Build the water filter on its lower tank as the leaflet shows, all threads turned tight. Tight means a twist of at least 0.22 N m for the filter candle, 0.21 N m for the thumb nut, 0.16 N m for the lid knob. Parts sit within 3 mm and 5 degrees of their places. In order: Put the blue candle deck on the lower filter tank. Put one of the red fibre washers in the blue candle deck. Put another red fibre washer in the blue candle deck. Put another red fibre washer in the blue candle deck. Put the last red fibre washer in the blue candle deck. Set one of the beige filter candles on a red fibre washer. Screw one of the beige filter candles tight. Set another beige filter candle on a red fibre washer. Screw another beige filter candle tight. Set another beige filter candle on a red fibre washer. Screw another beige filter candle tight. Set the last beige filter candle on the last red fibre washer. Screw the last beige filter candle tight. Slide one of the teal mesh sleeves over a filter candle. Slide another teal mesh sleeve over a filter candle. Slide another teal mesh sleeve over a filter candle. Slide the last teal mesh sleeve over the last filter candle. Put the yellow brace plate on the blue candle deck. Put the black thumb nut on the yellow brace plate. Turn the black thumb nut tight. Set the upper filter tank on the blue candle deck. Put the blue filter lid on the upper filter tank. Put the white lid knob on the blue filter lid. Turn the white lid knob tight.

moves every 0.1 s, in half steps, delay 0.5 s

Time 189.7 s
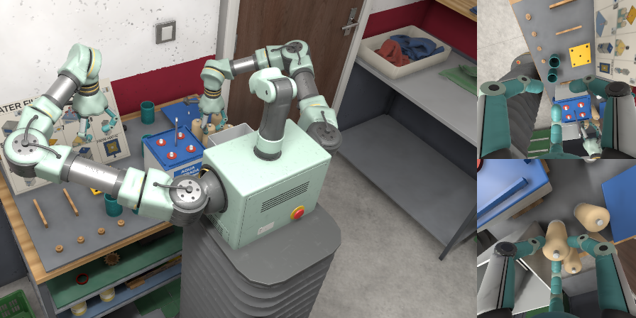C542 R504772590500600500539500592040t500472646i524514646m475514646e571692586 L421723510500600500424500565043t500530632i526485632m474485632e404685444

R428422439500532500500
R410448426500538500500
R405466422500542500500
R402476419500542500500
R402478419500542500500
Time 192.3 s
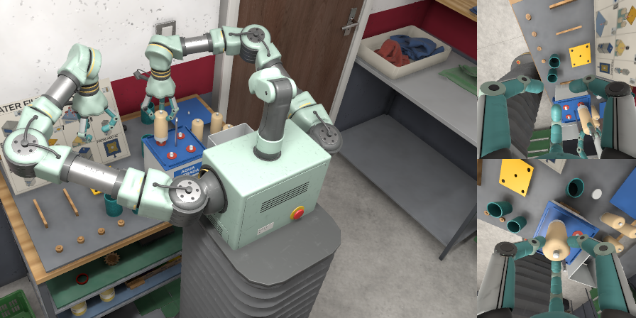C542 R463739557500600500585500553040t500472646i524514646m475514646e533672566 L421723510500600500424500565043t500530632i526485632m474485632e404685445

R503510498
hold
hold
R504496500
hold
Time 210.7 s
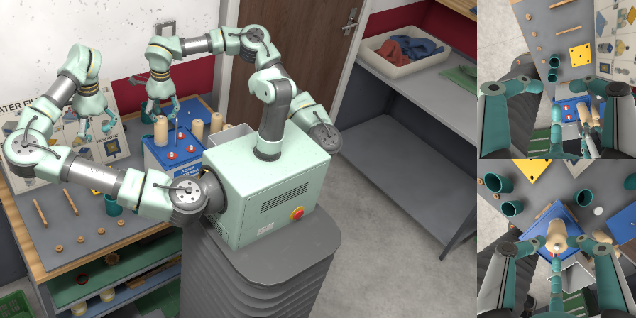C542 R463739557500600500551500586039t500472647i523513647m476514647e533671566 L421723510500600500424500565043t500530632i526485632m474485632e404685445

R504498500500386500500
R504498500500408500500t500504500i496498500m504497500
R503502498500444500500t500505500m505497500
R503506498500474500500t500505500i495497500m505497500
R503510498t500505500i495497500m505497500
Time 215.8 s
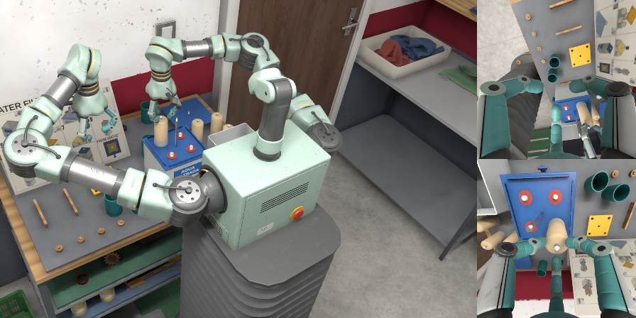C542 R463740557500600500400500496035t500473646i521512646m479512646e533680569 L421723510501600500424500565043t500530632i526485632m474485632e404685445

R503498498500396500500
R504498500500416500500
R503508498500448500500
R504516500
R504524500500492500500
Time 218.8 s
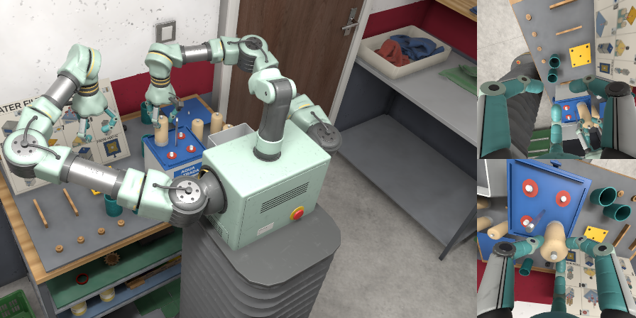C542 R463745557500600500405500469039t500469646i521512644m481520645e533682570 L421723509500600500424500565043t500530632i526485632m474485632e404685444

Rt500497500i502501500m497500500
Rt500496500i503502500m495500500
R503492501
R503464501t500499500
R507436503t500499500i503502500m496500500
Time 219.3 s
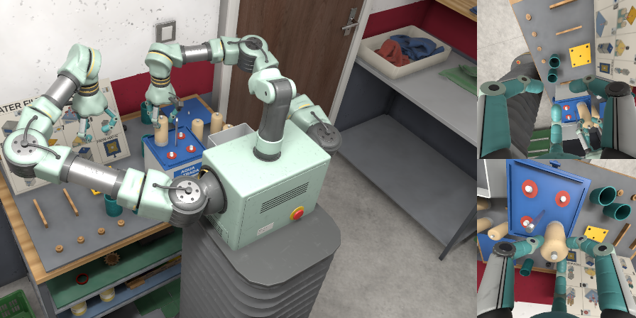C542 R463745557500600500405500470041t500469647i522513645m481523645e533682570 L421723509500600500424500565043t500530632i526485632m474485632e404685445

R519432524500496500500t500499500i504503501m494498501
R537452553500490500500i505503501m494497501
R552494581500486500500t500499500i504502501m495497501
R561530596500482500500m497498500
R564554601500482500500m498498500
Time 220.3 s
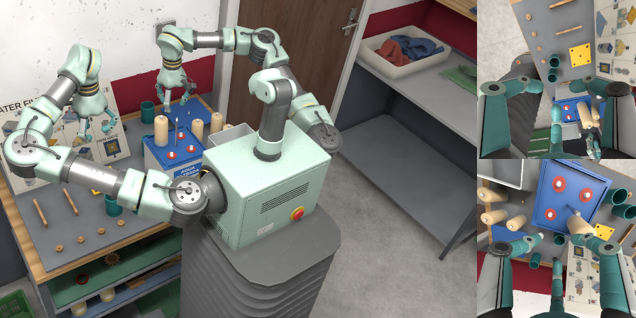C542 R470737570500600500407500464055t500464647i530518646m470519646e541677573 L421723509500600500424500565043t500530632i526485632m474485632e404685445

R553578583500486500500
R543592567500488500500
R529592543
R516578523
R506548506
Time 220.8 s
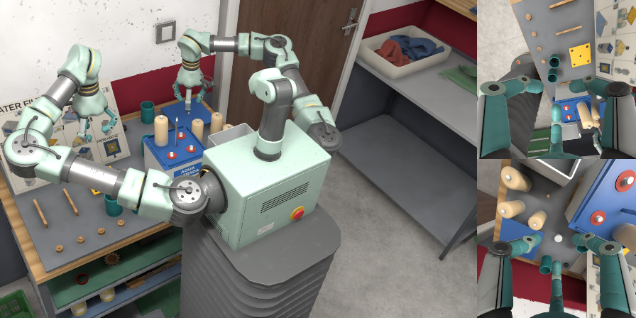C542 R485752595500600500414500449056t500464647i531518646m469518646e554685581 L421723509500600500424500565043t500530632i526485632m474485632e404685444

R504520500
hold
R503496498500498500500
hold
hold
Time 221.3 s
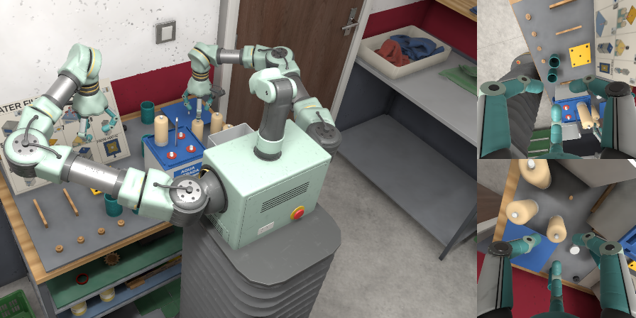C542 R492771607500600500418500443057t500464647i531519646m469518646e558698584 L421723510500600500424500565043t500530632i526485632m474485632e404685444

hold
R502520496
R503540493t500501500
R503550493500502500500t500505499i496497499m505497499
R502540496t500501500i499499500m501499500
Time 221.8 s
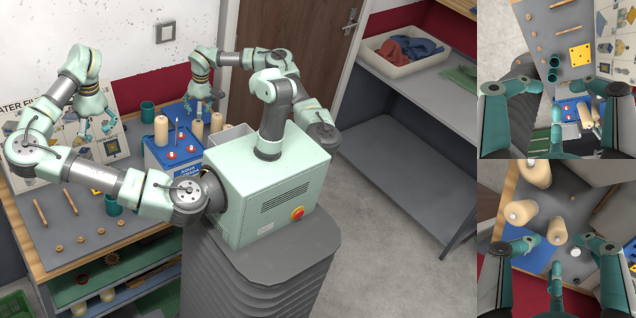C542 R492773607500600500418500443057t500464647i531519646m469518646e558699584 L421723510500600500424500565043t500530632i526485632m474485632e404685444

R503532498t500505499i494496499m506496499
R503528498t500503501i498499501m502499501
R503518498t500510501i491495501m509495501
Rt500501500i499499500m502499500
Rt500506498i493496498m508495497
Rt500510495i487492494m513491493
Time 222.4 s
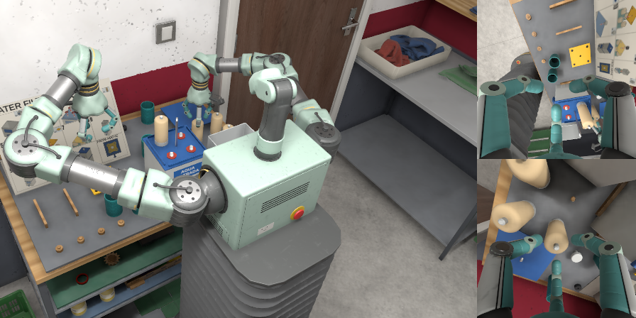C542 R492780606500600500418500443051t500467646i530517646m471517646e557704584 L421723510500600500424500565043t500530632i526485632m474485632e404685444

Rt500513495i484491493m515490493
R503492498
R503464498i485492494
R503430498
R502396499
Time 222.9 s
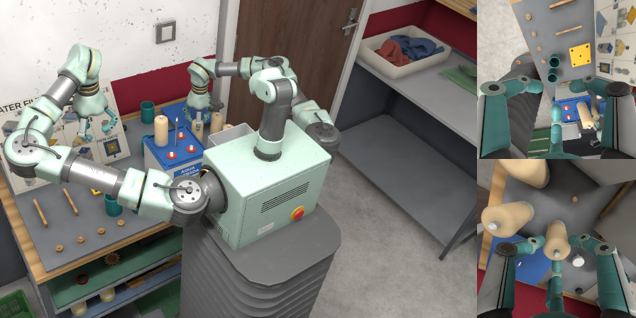C542 R492784606500600500418500443043t500471647i526515646m475515647e557707584 L421723510500600500424500565043t500530632i526485632m474485632e404685444

R502376496
R502366496
R501364495500494500500
R500366488500478500500
R495372477500456500500
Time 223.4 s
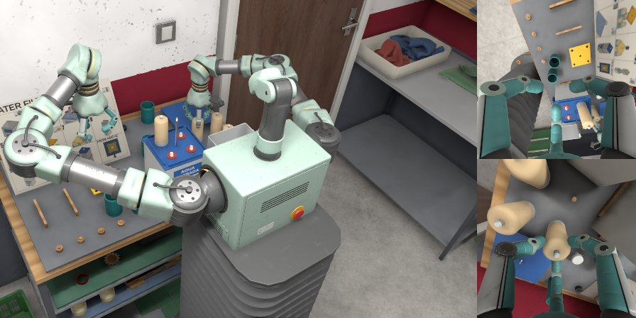C542 R492780606500600500418500443040t500472646i525514646m476514646e558704584 L421723510500600500424500565043t500530632i526485632m474485632e404685444

R493388462500428500500
R489410451500402500500
R486434443500388500500
R485450441500382500500
R487460440500382500500
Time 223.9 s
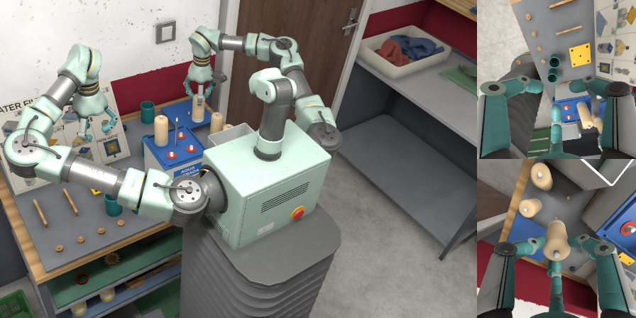C542 R492751606500600500420500440040t500472646i524514646m476514646e559686583 L421723510500600500424500565043t500530632i526485632m474485632e404685444

R487462440500380500500
R487462440500380500500
R486460443498380501500
R486460443498382501500
R486460443500382500500
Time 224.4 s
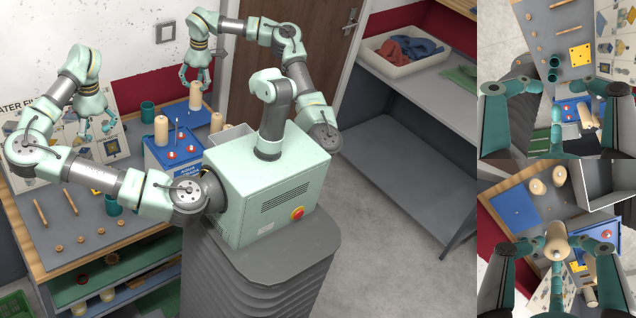C542 R489732596500600500480500402040t500472646i524514646m476514646e558673578 L421723510500600500424500565043t500530632i526485632m474485632e404685444

R487462440500382500500
R488462442500382500500
R488462442498380501500
R488460442498380501500
R488462442500380500500
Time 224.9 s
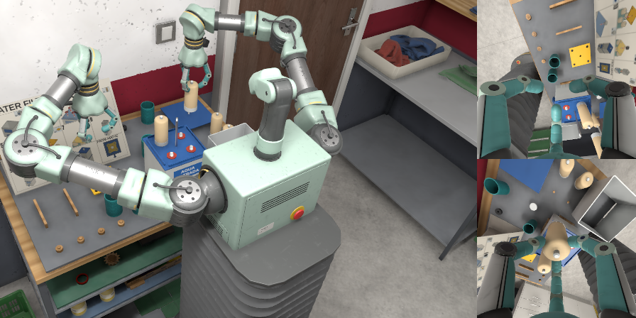C542 R485724583500600500566500425040t500472646i524514646m476514646e556666575 L421723510500600500424500565043t500530632i526485632m474485632e404685444

R487460440501382502500
R486462443501382502500
R486460443498382501500
R486462443500382500500
R488462442500382500500
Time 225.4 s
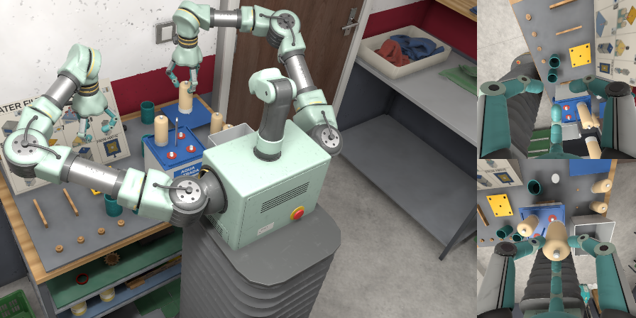C542 R482717571500600500600500499040t500472646i524514646m476514646e553659570 L421723510500600500424500565043t500530632i526485632m474485632e404685444

R488464442500380500500
R488470442498380501500
R487500445498386501500
R489536451500396500500
R493580465500426500500
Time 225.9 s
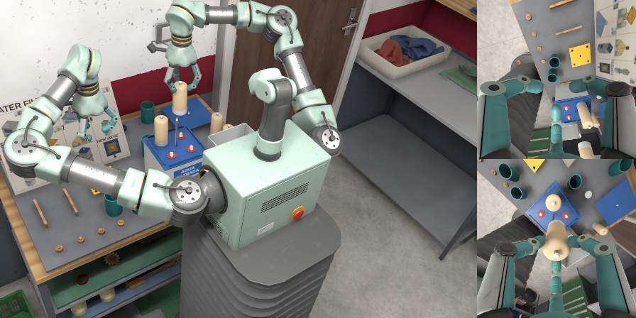C542 R478708557500600500554500584040t500472646i524514646m476514646e548653564 L421723510500600500424500565043t500530632i526485632m474485632e404685445

R497608480500456500500
R502622492
R505622497
R506606499
R503584498
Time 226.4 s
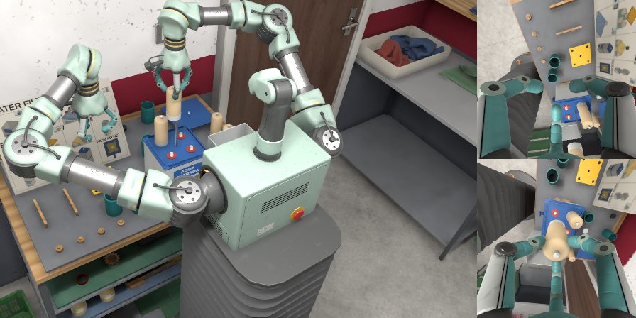C542 R474706544500600500468500595040t500472646i524514646m476514646e543651559 L421723509500600500424500565043t500530632i526485632m474485632e404685445

R503548498
hold
hold
hold
R505500501
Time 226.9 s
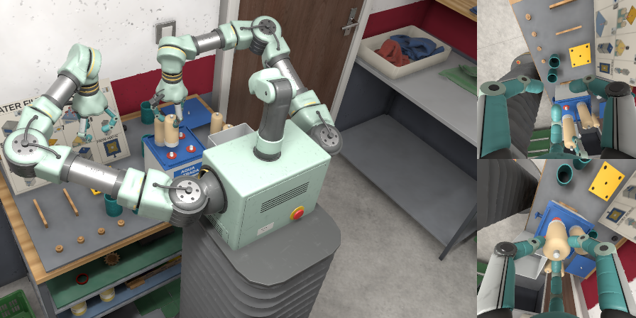C542 R473730542501600500450500586040t500472646i524514646m476514646e539666567 L421723510501600500424500565043t500530632i526485632m474485632e404685445

R507506503
R505510504
R503510501
R503510498
R503508498
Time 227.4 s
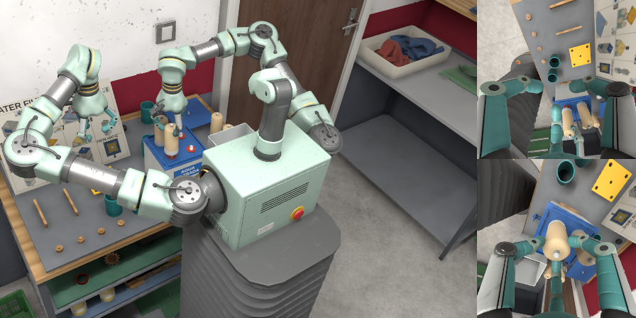C542 R473739542500600500450500587040t500472646i524514646m476514646e538669568 L421723509500600500424500565043t500530632i526485632m474485632e404685445

R504504500501498502500
hold
hold
R503496498500500500500
hold
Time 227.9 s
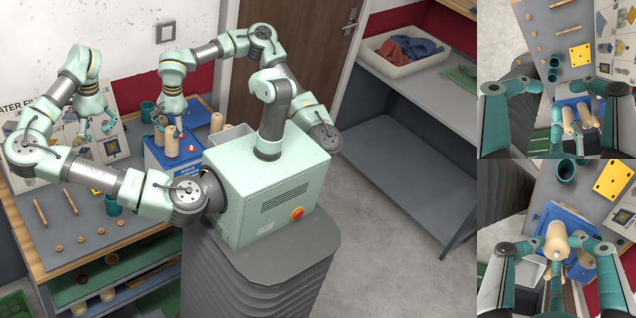C542 R474742542500600500450500587040t500472646i524514646m476514646e538671569 L421723510500600500424500565043t500530632i526485632m474485632e404685445

R503498498
R503500498
R504504500500504500500
R504502500500526500500
R504500500500554500500
R503498501500582500500
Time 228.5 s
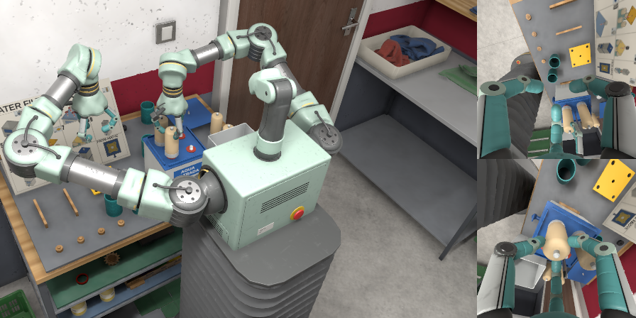C542 R474742542500600500449500586040t500472646i524514646m476514646e538672569 L421723510500600500424500565043t500530632i526485632m474485632e404685445

R503498501500600500500
R503498501500608500500
R504498500500612500500
R504498500500610500500
R504498500500606500500
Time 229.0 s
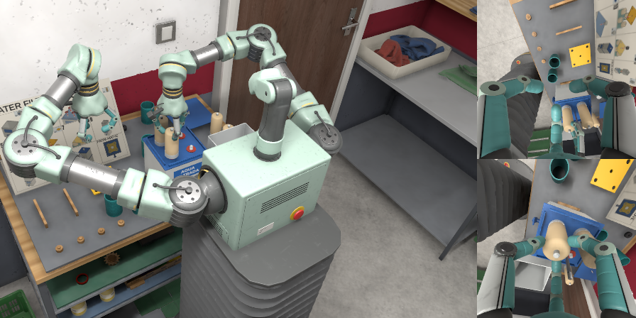C542 R474743542500600500468500595040t500472646i525514646m476514646e538672569 L421723510500600500424500565043t500530632i526485632m474485632e404685445

R503498501500592500500
R503498501500574500500t500509497i489494496m511492495
R504498500500546500500t500503499i496498499m504497499
R503498498500522500500t500499500i501500500m500501500
Rt500498500i502501500m498501500
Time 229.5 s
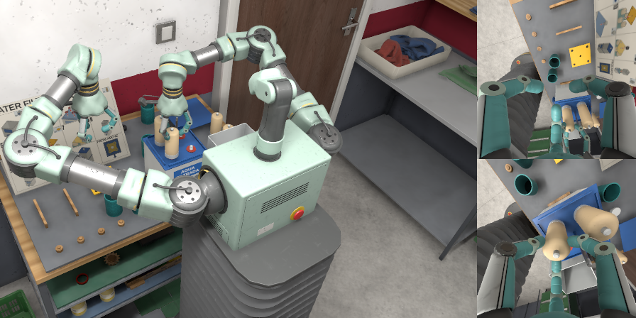C542 R474743542500600500549500587040t500472646i525514646m476514646e538674570 L421723510500600500424500565043t500530632i526485632m474485632e404685445

Rt500497500i503502500m497502500
Rt500497500
R504498500500496500500
R504494500501472502500i502501500m498501500
R504490500501442502500t500499500i501502500
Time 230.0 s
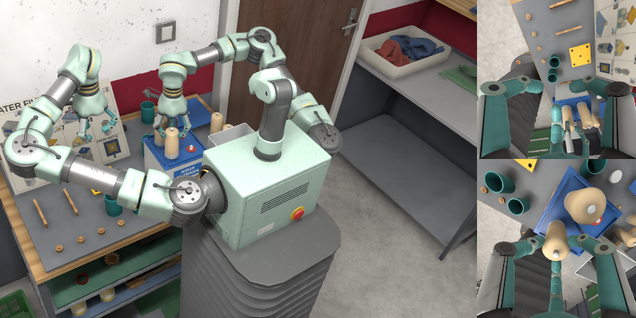C542 R474743542500600500581500559043t500470646i526514646m475515646e538675571 L421723510500600500424500565043t500530632i526485632m474485632e404685445

R502484499500412500500
R502482499500392500500t500499500i501501500
R502480499500382500500
R504482500500380500500
R504482500500380500500
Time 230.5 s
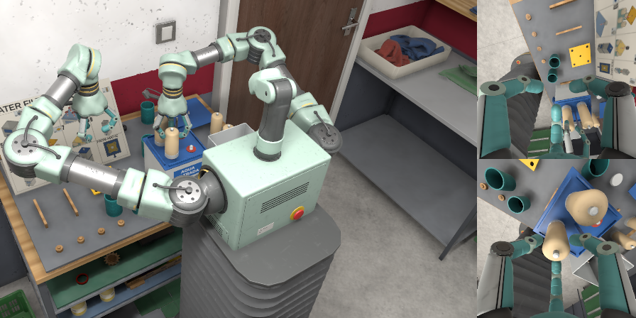C542 R474743542500600500575500566050t500467646i529516646m472516646e538675570 L421723510501600500424500565043t500530632i526485632m474485632e404685445

R504484500500380500500t500504500i497498500m503498500
R502488499501378502500m504498500
R502494499500378500500t500505500i496498500
R503496498500380500500t500504500i497498500m503498500
R504498500500384500500m503498499
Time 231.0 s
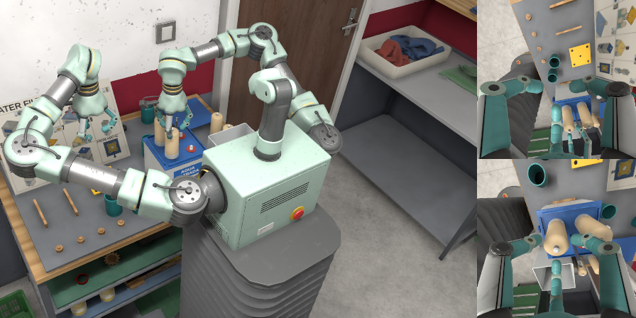C542 R474740542500600500500500600052t500466646i530517646m471517646e538671569 L421723510500600500424500565043t500530632i526485632m474485632e404685445

R504498500498398501500t500506498i492496497m508495497
R504498500500418500500t500504500i495498500m504498500
R503502501500450500500t500504500i492496501m506496501
R502508499t500502501i499499502m501500502
R503512498t500503501i497498501m503499501
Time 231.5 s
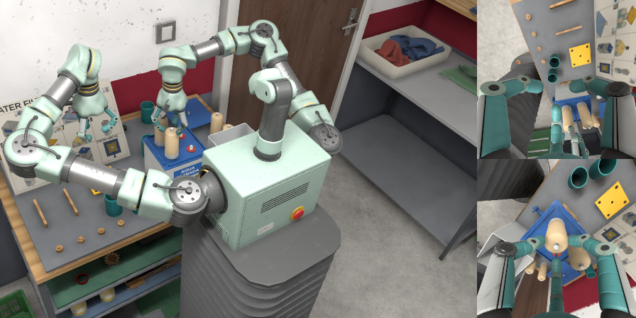C542 R474738542500600500419500559042t500472646i526515646m475515646e538668568 L421723510500600500424500565043t500530632i526485632m474485632e404685445

R503510498500506500500t500504500i498498500m502499500
R504506500500534500500t500501500i497498499m503498499
R504504500500568500500t500504498i492496497m508495497
R504504500500600500500e498520508
R504504500500620500500
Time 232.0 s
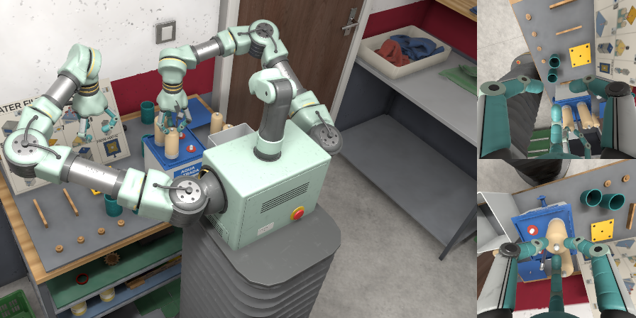C542 R474739542500600500401500516029t500477646i519511647m481511646e538668567 L421723510500600500424500565043t500530632i526485632m474485632e404685445

R506504499499630498500
R506504499499634498500
R505504497499636498500
R505504497500636500500
R505504497500634500500
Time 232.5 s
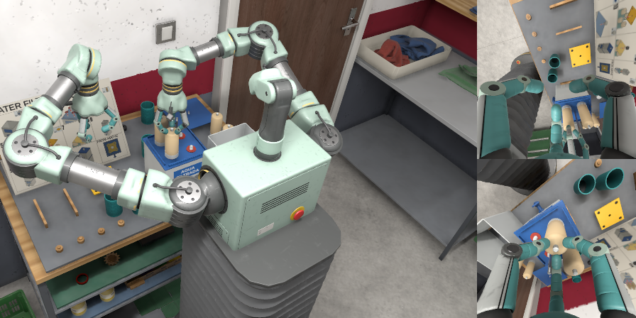C542 R473740542500600500412500548026t500479646i519509647m482511647e538669568 L421723509500600500424500565043t500530632i526485632m474485632e404685445

R505504497500634500500
R503504498498634501500
R503504498498636501500
R503504498498636501500
R502504499500636500500
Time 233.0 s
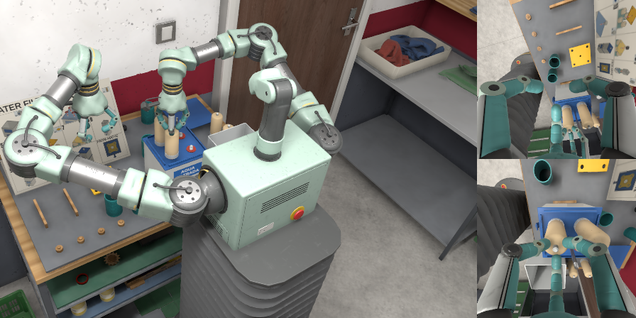C542 R474740542500600501504499600025t500480645i519509646m482511647e538671569 L421723510500600500424500565043t500530632i526485632m474485632e404685445

R501504497500634500500
R501504497500634500500
R502504499500634500500e496530509
R502504499500634500500
R500504500500636500500
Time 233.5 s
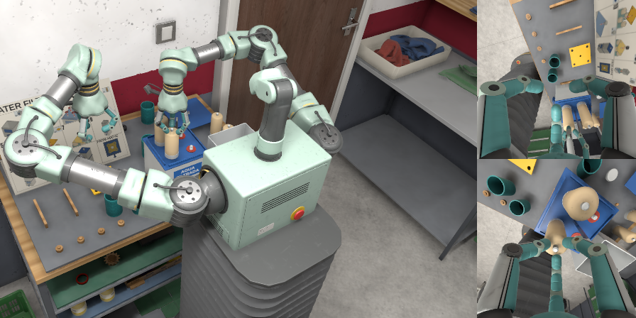C542 R474740542500600500588500548025t500481645i518509646m482511647e538674570 L421723510500600500424500565043t500530632i526485632m474485632e404685445

R501504502500636500500
R501504502501636502500
R503504501501634502500
R503504501500634500500
R501504502500634500500
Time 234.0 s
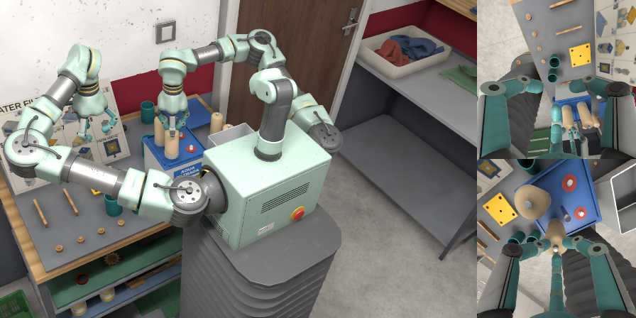C542 R474740542501600500586499450025t500481645i518509647m482511647e537678571 L421723509500600500424500565043t500530632i526485632m474485632e404685445

R502506503500636500500
R504506502500636500500
R504506502500634500500
R504504502502630499500
R505506501502616499500e492534502
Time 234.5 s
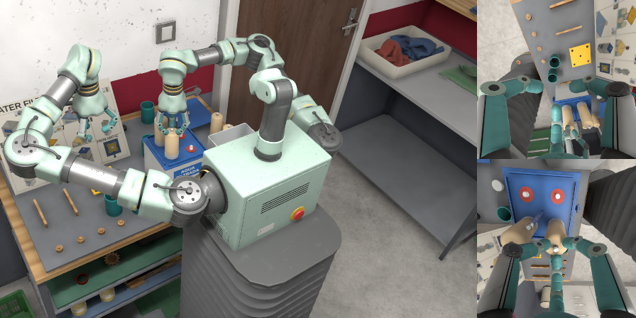C542 R474740542500600500501500400024t500481645i518509646m482511647e537682573 L421723509500600500424500565043t500530632i526485632m474485632e404685445

R505506501500596500500
R505504501500560500500
hold
hold
hold
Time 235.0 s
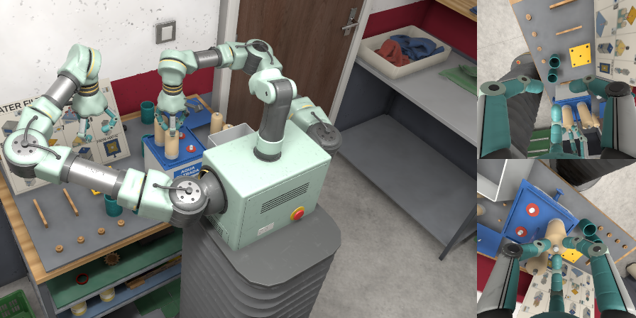C542 R473740542500600500416500446024t500481645i518509646m482511647e536687573 L421723509500600500424500565043t500530632i526485632m474485632e404685445

R505496501499502498500
R505488501499496498500t500499500i496499498m503497498
R505488501500468500500t500494501i502502499m497501499
R504490500500434500500t500491502i508505501m491505501
R503494498500402500500
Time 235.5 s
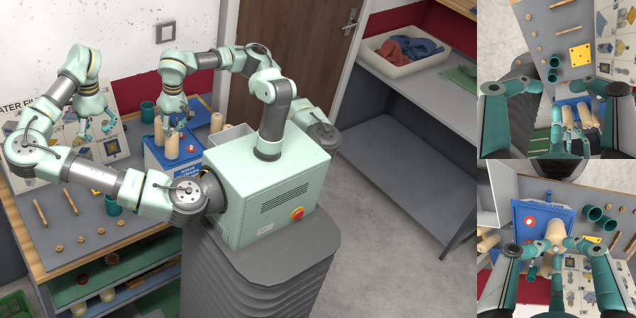C542 R473740542499600500403499477024t500481645i519509646m482511647e536691574 L421723509500600500424500565043t500530632i526485632m474485632e404685445

R503496498500382500500t500495501
R503498498501372502500t500498500
R503498498501368502500
R503498498500368500500
R504498500500368500500
